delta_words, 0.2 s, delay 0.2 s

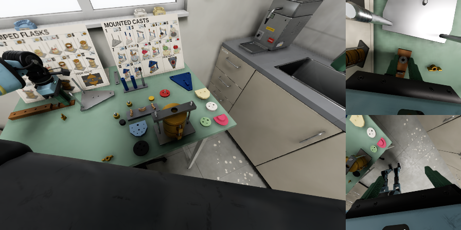R 347 104 178, 0 100 0, 99 0 -14, 110. L -543 432 407, -1 100 1, 36 1 -93, 27. Base. Head 8 54. Camera 1337, 0 81 59, 100 0 0

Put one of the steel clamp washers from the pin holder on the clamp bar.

R right 0 L right 2 up 15 close 15 B500500500 E499500
